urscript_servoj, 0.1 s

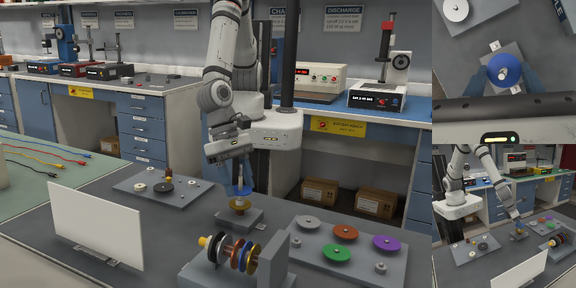R joints -2 37 107 45 28 90, 636 89 91, 24 34 -91, 80 -59 0, 53. Torso joints 504. Base. Camera 1400 225 466, -92 -23 -32, -25 97 0
servoj([-0.0264, 0.6463, 1.8611, 0.7789, 0.4894, 1.5641])
rq_move(131)
set_torso([0.504])
set_base([0.000, 0.000, 0.0000])

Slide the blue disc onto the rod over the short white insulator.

servoj([-0.0258, 0.6849, 1.8650, 0.8402, 0.4589, 1.4946])
rq_move(144)
set_base([0.000, 0.000, -0.0001])
